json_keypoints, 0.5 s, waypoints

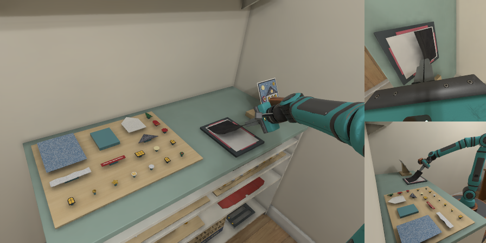R 394 -494 897, 65 -27 -71, 65 -27 71, 0. Camera 247 365 1417, 40 -73 -55, -85 -52 8
{"arm": {"points": [315.5, -461.8, 981.8, 387.2, -491.3, 889.7, 400.6, -496.9, 904.2]}}

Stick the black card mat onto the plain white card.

{"arm": {"points": [308.9, -459.6, 956.9, 380.5, -489.7, 864.9, 393.6, -495.1, 879.0]}}
